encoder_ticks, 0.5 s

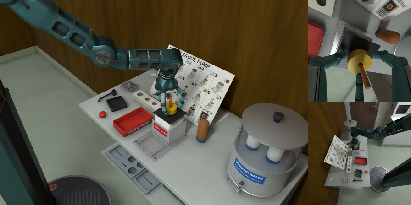R joints 2 40 45 22 -96 63, 582 -9 175, 12 -25 -96, 41 -87 27, 70, tips 0 -44 152, 37 22 152, -38 22 153. Torso joints 839. Base. Camera 310 -855 907, 18 76 -62, 97 -23 1
2066,2501,2564,2294,956,2768,70,0,-44,152,37,22,152,-38,22,153,839,0,0,2048

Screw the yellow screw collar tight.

2060,2518,2530,2033,821,2019,71,0,-44,152,37,21,152,-38,22,153,839,0,0,2048
